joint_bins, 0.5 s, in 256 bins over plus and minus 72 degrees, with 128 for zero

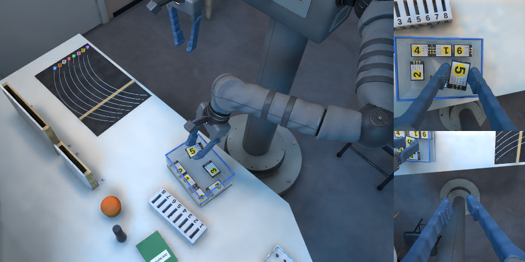R joints 97 36 -76 119 -121 124 -142, 417 -100 332, 4 6 -100, 7 -100 -5, 26. L joints 76 34 -89 107 -142 86 32, 556 73 122, 30 -17 -94, -32 -95 7, 34. Camera 944 436 1043, -40 -37 -84, -69 73 1

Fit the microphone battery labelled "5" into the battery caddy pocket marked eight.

112 125 135 123 116 104 142 54 119 145 144 122 175 100 61 57
